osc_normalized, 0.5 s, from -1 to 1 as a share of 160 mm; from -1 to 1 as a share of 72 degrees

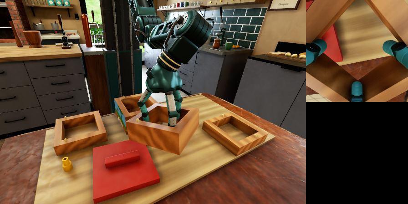R 577 -70 146, 18 1 -98, 65 75 13, 89, tips 0 -57 153, 44 26 156, -43 25 156. Base. Camera 881 -261 400, -79 39 -48, 43 90 3

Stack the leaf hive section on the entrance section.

[-0.536, -0.041, 0.185, -0.097, 0.048, 0.367, -1.00, 0.000, 0.000, 0.000, 0.000, 0.000, 0.000, 0.000, 0.000, 0.000, 0.000, 0.000, 0.000]
